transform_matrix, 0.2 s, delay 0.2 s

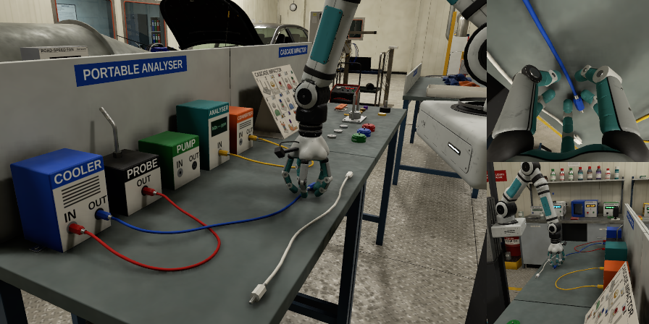R 393 -198 20, 0 0 -100, -21 -98 0, 48, tips 0 -32 147, 30 -10 146, 19 26 146, -19 26 147, -30 -10 147. Base. Camera 404 775 419, 16 -93 -32, -99 -17 0
matrix: 0.978 -0.208 -0.004 0.393 -0.208 -0.978 0.000 -0.198 -0.004 0.001 -1.000 0.020; gripper: 0.048; thumb: 0.000 -0.032 0.147; index: 0.030 -0.010 0.146; middle: 0.019 0.026 0.146; ring: -0.019 0.026 0.147; little: -0.030 -0.010 0.147
base: 0.000 0.000 0.000

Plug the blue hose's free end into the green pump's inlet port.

matrix: 0.978 -0.207 -0.003 0.393 -0.207 -0.978 0.000 -0.197 -0.003 0.001 -1.000 0.014; gripper: 0.019; thumb: 0.000 -0.016 0.147; index: 0.016 -0.006 0.147; middle: 0.010 0.014 0.147; ring: -0.009 0.013 0.147; little: -0.015 -0.005 0.147
